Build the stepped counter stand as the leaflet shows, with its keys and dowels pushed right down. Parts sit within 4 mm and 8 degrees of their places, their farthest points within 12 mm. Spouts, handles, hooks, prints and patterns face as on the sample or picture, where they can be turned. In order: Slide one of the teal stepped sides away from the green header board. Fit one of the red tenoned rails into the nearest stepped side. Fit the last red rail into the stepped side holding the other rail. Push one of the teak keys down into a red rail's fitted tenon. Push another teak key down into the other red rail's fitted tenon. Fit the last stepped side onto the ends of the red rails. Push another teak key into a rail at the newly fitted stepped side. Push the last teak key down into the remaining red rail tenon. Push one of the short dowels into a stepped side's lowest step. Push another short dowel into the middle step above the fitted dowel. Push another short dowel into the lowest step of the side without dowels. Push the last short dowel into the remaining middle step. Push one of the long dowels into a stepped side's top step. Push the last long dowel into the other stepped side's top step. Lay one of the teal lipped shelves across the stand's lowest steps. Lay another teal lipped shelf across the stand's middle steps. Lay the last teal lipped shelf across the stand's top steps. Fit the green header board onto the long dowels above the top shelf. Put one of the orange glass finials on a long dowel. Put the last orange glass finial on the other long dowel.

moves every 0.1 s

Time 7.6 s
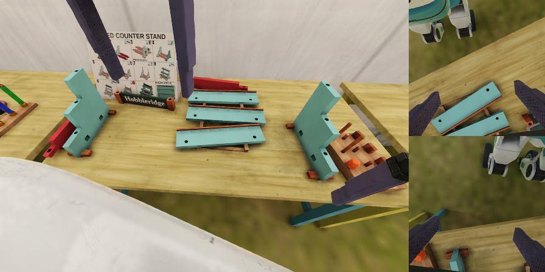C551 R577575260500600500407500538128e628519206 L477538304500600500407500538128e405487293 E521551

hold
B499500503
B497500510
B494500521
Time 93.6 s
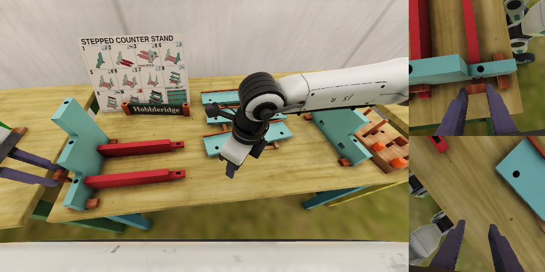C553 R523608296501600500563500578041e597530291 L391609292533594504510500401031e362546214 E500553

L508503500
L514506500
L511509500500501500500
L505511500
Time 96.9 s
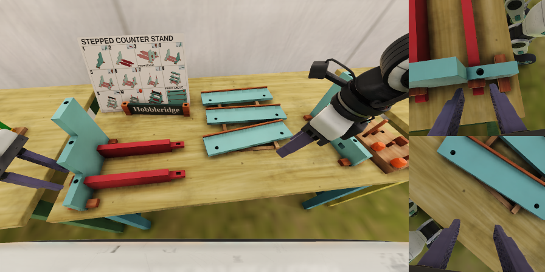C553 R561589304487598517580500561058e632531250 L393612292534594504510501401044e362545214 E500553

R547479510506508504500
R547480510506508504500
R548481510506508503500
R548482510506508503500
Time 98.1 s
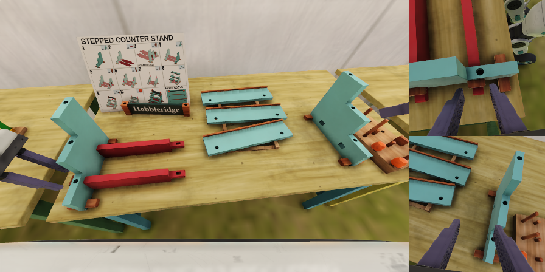C553 R627570319487583554597500523058e636539212 L393612292533594504510501401044e362544214 E500553

R540497509508508501500
R529499505506506500500
R515500502
hold
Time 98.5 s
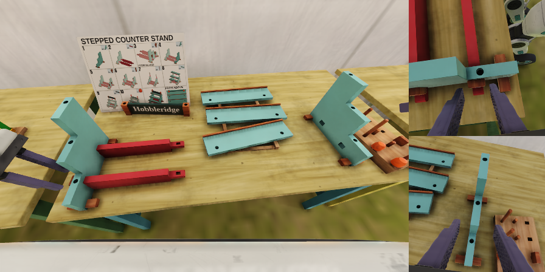C553 R640569321491578562599500515058e635540209 L393612292533594504510501401044e362544214 E500553

hold
R499500500500501500500
R500500500
hold
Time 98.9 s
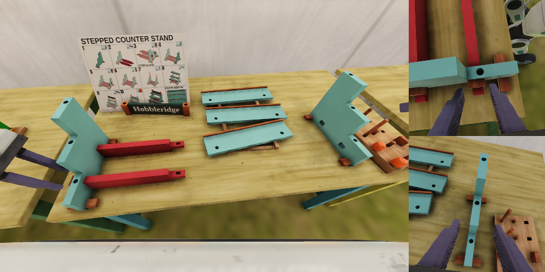C553 R640569322491578562599500514058e635540209 L393612292533594504510501401044e362544214 E500553

R500501501
R499510503e499504499
R499521505
R498532508
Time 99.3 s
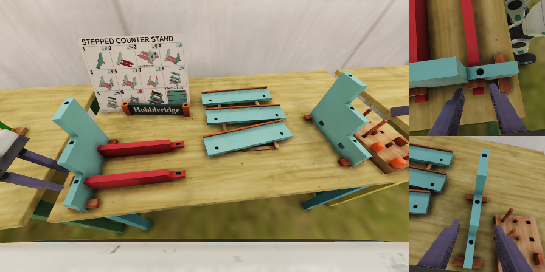C553 R640576323491578562599500514058e635541209 L393613292533594504510501401044e362544215 E500553

R498542509
R498545511
R498546511
R498546511
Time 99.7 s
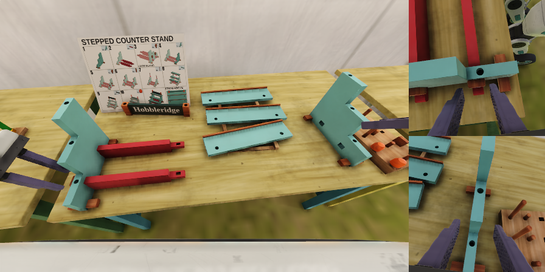C553 R639596328491578562599500514058e636540211 L393613292533594504510501401044e362544215 E500553

R498545511e501501514
R498544512
R497541514
R497536519
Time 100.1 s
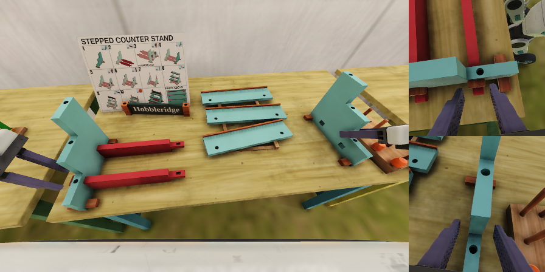C553 R638614334491578562599500514058e637539219 L393612292533594504510501401044e362544214 E500553

R497530523
R496523521
R497518517
R498514514
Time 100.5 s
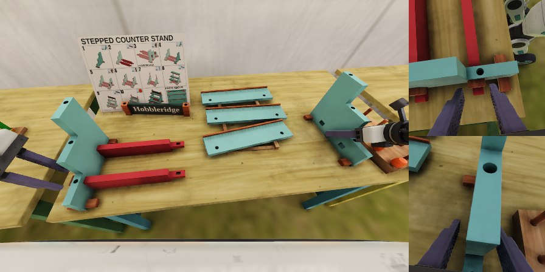C553 R637624343491578562599500514058e636538233 L393612292533594504510501401044e362544214 E500553

R499512511
R500507506
R500502502
hold
R500499500501500500460
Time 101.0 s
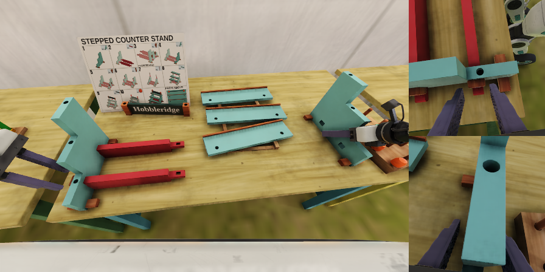C553 R637627345491578562599500514058e635539237 L393612292533594504510501401044e362544214 E500553

R500500500500500500460
R500500500500500500460
hold
R500500499500500500460
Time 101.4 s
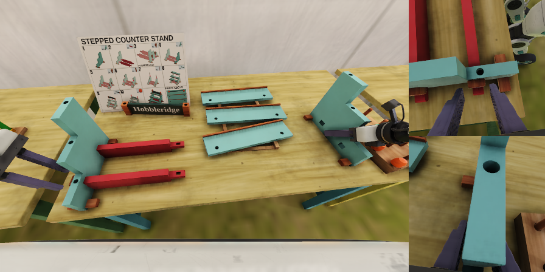C553 R637626345491578562599500514025e635539237 L393612292533594504510501401044e362544214 E500553

R501500499500500499475
hold
hold
hold
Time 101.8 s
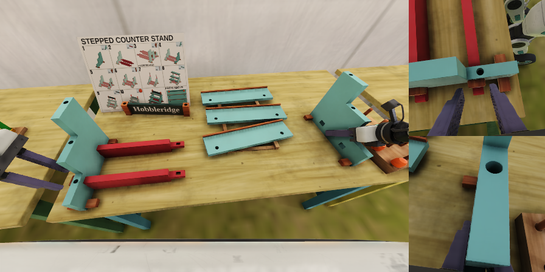C553 R636627345491578562599500514023e635539237 L393612292533594504510501401044e362544214 E500553

hold
R501500500 E492501
R501500500500501500500 E468503
E436505
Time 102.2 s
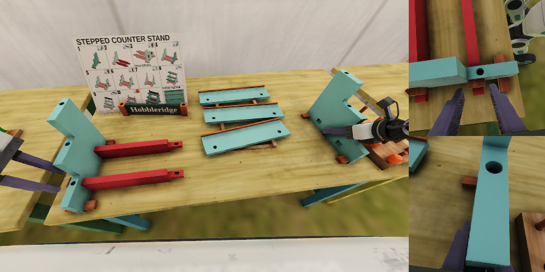C553 R632626351489578562598500518023e635539243 L390612287533594505514501401044e363544209 E498553

E409507
E399507
E410506
E439504
